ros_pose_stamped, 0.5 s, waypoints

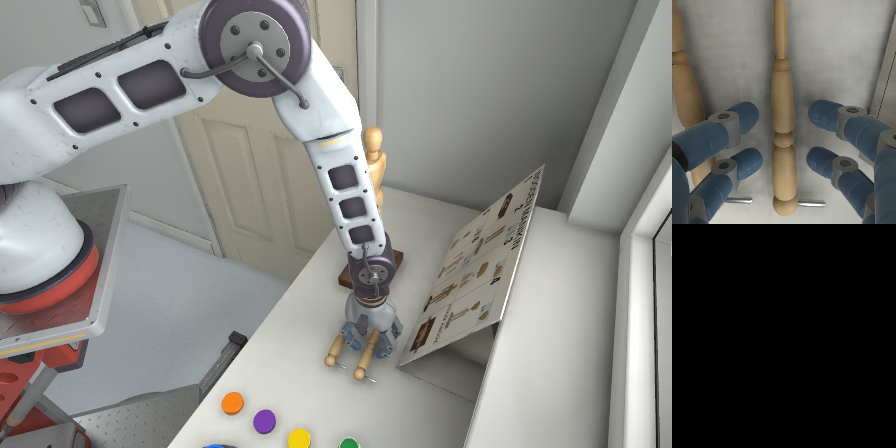R 688 -93 24, 0 0 -100, 80 -60 0, 32, tips 18 -24 147, 18 24 147, -18 24 146, -18 -24 147. Base. Camera 557 -535 774, 13 73 -67, 97 -23 -7
pose: {position: {x: 0.6881, y: -0.0931, z: 0.0245}, orientation: {x: -0.894, y: -0.448, z: 0.001, w: 0.001}}
gripper: {position: 0.0320}
thumb: {thumb_x: 0.0183, thumb_y: -0.0238, thumb_z: 0.1469}
index: {index_x: 0.0184, index_y: 0.0242, index_z: 0.1465}
middle: {middle_x: -0.0184, middle_y: 0.0237, middle_z: 0.1465}
ring: {ring_x: -0.0184, ring_y: -0.0240, ring_z: 0.1469}
base: {forward: 0.0000, left: 0.0000, turn_left: 0.000}

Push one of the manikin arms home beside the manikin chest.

pose: {position: {x: 0.6886, y: -0.0930, z: 0.0179}, orientation: {x: -0.894, y: -0.448, z: 0.001, w: 0.001}}
gripper: {position: 0.0303}
thumb: {thumb_x: 0.0183, thumb_y: -0.0218, thumb_z: 0.1469}
index: {index_x: 0.0184, index_y: 0.0227, index_z: 0.1465}
middle: {middle_x: -0.0184, middle_y: 0.0224, middle_z: 0.1465}
ring: {ring_x: -0.0184, ring_y: -0.0219, ring_z: 0.1469}
